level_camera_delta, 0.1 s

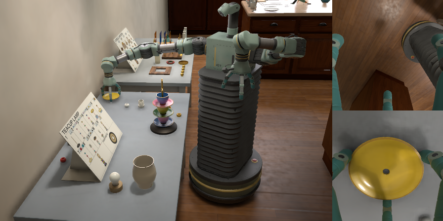R -416 945 2043, 0 100 0, 93 0 -38, 114, tips 0 -68 148, 55 30 147, -56 31 147. L 335 633 1405, 0 100 0, -82 0 57, 142, tips 0 82 147, 71 -41 147, -71 -41 147. Base. Camera 1704, -1 47 89, 100 3 0

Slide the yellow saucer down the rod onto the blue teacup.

R501480498500500500485t500506501i489495501m512494501 L500500500 B500500500
